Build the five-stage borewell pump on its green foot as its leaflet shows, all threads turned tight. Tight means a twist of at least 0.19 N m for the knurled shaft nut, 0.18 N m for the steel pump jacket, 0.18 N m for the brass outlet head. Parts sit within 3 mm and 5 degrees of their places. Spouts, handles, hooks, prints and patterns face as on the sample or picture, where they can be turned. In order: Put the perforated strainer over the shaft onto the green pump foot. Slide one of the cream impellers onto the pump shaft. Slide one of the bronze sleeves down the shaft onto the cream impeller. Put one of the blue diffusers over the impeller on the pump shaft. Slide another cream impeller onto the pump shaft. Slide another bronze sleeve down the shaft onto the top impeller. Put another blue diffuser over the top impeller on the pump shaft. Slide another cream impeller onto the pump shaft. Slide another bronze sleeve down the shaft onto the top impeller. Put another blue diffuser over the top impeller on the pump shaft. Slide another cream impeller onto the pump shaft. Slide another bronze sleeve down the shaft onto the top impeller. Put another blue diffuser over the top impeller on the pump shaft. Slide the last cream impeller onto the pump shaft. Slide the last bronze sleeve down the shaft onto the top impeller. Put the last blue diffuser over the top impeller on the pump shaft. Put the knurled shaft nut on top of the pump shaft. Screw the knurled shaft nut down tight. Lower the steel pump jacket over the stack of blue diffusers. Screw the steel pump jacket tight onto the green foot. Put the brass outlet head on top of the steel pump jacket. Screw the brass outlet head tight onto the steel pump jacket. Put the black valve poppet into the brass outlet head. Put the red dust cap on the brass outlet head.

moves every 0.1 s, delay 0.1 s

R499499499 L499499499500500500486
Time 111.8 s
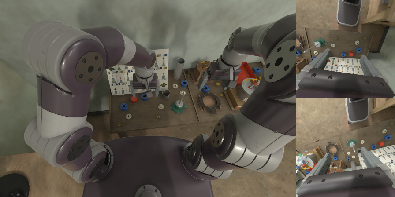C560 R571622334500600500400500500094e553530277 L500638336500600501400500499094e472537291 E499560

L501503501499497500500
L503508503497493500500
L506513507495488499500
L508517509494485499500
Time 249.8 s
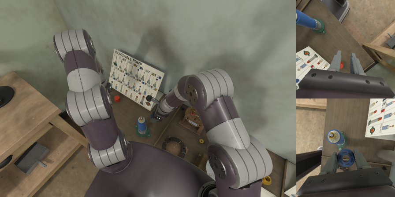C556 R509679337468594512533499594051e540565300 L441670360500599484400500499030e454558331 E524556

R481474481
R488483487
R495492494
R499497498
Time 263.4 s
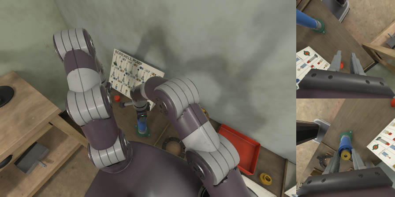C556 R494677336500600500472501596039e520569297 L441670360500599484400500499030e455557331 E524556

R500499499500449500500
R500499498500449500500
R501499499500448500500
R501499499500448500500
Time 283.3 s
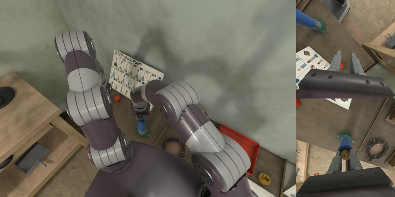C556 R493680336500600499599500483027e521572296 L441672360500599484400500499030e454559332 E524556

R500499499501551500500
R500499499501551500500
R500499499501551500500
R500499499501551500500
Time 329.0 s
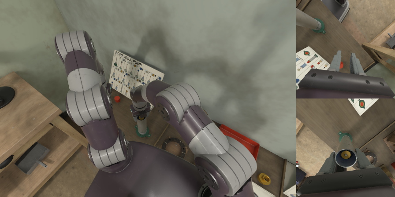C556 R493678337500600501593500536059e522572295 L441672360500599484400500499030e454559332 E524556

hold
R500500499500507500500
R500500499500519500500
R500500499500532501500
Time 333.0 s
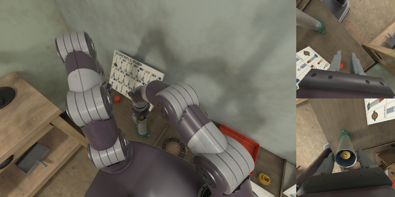C556 R493679337500600500568500573070e521573296 L441673360500599484400500499030e454559332 E524556

R500498499
R500498499501498500500
R500499499501487500500
R501499499500474500500
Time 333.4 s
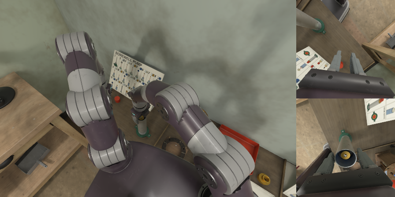C556 R493679337500600501565499576070e521572295 L441673360500599484400500499030e454559332 E524556

R501499499500462500500
R501499499500453500500
R500499498500450499500
R500499498501449499500
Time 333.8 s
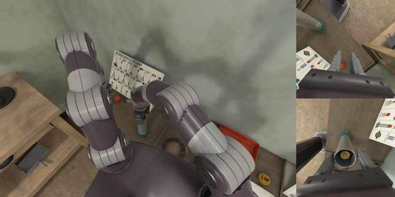C556 R493679337500600501511499599070e521572296 L441673360500599484400500499030e454559332 E524556

R500499499501449500500
R501499499500449500500
R501499499500450499500
R501499499500449499500
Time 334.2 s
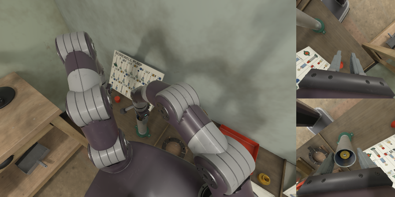C556 R493679337499600501439499579070e521572295 L441673360500599484400500499030e454559332 E524556

R500499498500449499500
R500499498500449499500
R501499499500449500500
R501499499500449500500
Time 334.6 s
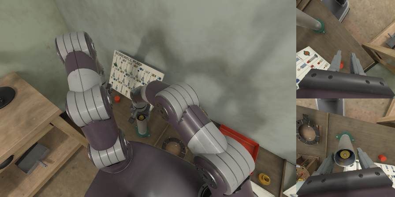C556 R493679337500600501401500514070e521572295 L441673360500599484400500499030e454559332 E524556

R501499499501450499500
R500499499501449499500
R500499498500449499500
R501499498500449499500
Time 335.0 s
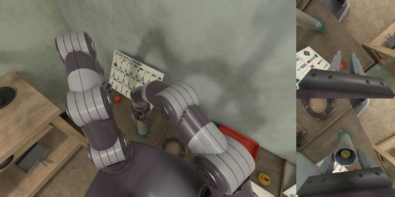C556 R493679337500600501419500442070e521572295 L441673360500599484400500499030e454559332 E524556

R501499499500449500500
R501499499500450500500
R500500499501449499500
R500500499501449499500
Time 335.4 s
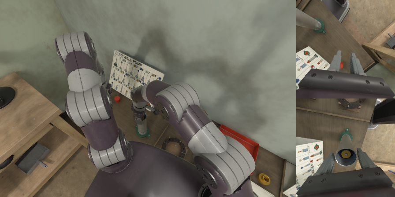C556 R493679337500600501481500402070e521572296 L441673360500599484400500499030e454559332 E524556

R500499498500449499500
R501499498500449500500
R501499499500449500500
R501499499501449499500
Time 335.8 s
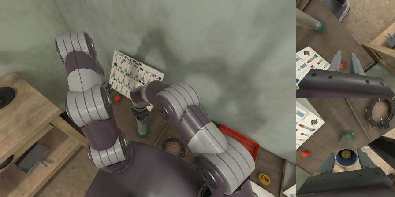C556 R493679337499600500555501417070e521573295 L441673360500599484400500499030e454559332 E524556

R500499499501449499500
R500499498500449500500
R501499498500450500500
R501499499501450499500
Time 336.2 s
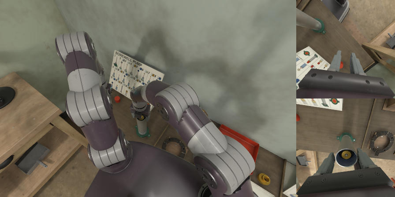C556 R493679337500600500598501478070e521573295 L441673360500599484400500499030e454559332 E524556

R501499499501458499500
R500499499500467500500
R501499499500482500500
R501499499500494500500
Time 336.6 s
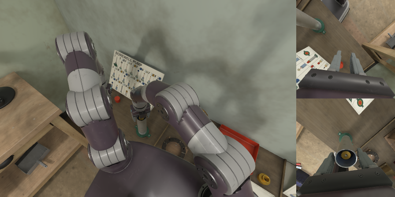C556 R493679337500600501594500534070e521573295 L441673360500599484400500499030e454559332 E524556

hold
R500499498500500500484
hold
hold
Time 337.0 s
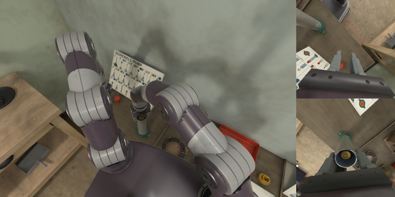C556 R493679337500600501593500537059e521573295 L441673360500599484400500499030e454559332 E524556

hold
R500499499500503500500
R500499499500513500495
R500499499500525501500
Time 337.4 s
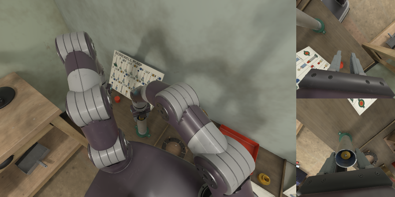C556 R493679337500600501595500532059e521573295 L441673360500599484400500499030e454559332 E524556

R500499499500538501500
R500499498500547501500
R500499498500550501500
R499499498500550502500
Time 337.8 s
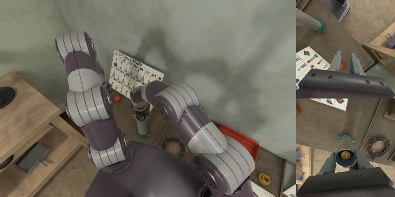C556 R493679337501600501596500473059e521573295 L441673360500599484400500499030e454559332 E524556

R499499499501551502500
R499499499501552502500
R498499499501551502500
R498499499501551502500
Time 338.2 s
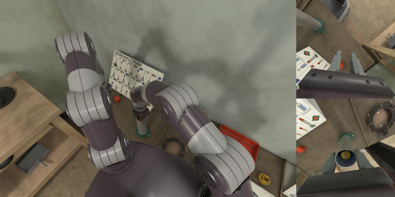C556 R494679337501600500551499414059e521573295 L441673360500599484400500499030e454559332 E524556

R498499500501551502500
R498499500502551502500
R498499500502551502500
R498499501502550502500
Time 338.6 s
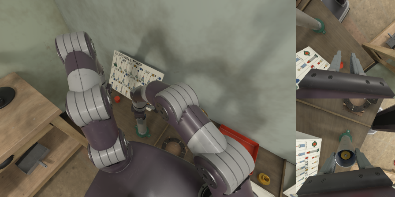C556 R494679336501600499477499403059e521573296 L441673361500599484400500499030e454560332 E524556

R498499501502551502500
R498499501502552502500
R498499502502551501500
R498499502502551501500
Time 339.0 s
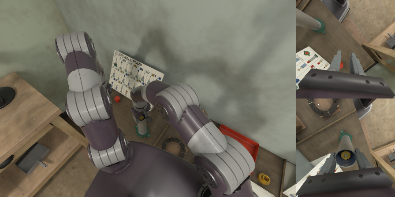C556 R494679336500600499416500446059e521573296 L441673361500599484400500499030e454560332 E524556

R499499502502550501500
R499499502502551501500
R499499502502551500500
R500499502502550500500
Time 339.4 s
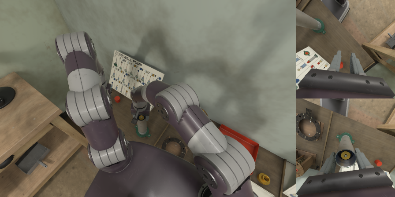C556 R493680336500600499402500519059e521573296 L441673361500599484400500499030e454560332 E524556

R500499502502551500500
R500499502502551500500
R501499502502551500500
R501499502501551500500
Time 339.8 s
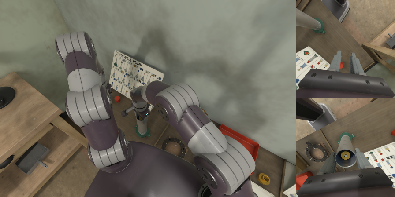C556 R493680336500600500443500582059e521573296 L441673361500599484400500499030e454560332 E524556

R501499501501551500500
R501499501501550500500
R501499501501550500500
R501499500501550501500
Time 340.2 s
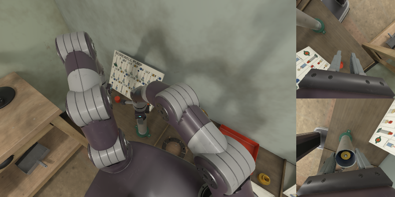C556 R493680337500600500515500599059e521573296 L441673361500599484400500499030e455559332 E524556

R501499500501543501500
R501499500501533500500
R501499499501518500500
R501499499501506500500
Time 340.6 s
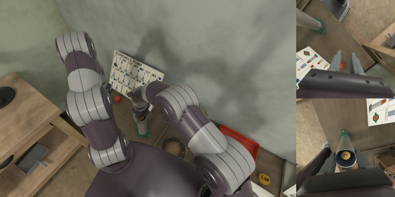C556 R493680337500600500566500575059e521573296 L442673360500599484400500499030e455559332 E524556

hold
hold
R501499499501500500511
hold
hold
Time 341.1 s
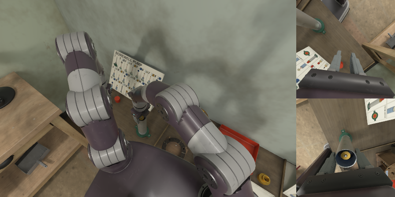C556 R493680337500600500568500573070e521573295 L442673360500599484400500499030e455559332 E524556

hold
R500499499501492500500
R500499499501480500500
R501499499500466500500
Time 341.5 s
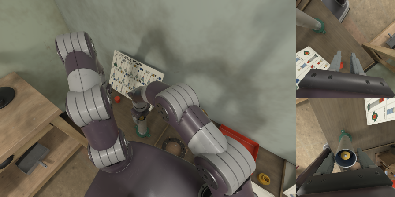C556 R493680337500600501565499576070e521573295 L441673360500599484400500499030e454559332 E524556

R501499498500454499500
R501499498500448499500
R500499499500447500500
R500500499500447500500
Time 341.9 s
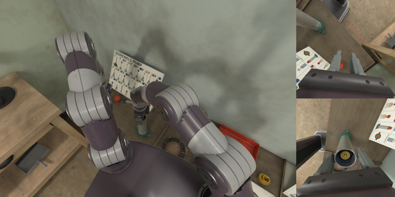C556 R493680337500600501507499600070e521573295 L441673360500599484400500499030e454559332 E524556

R501500499500446499500
R501499499501446499500
R500498499501447500500
R500499498500446499500
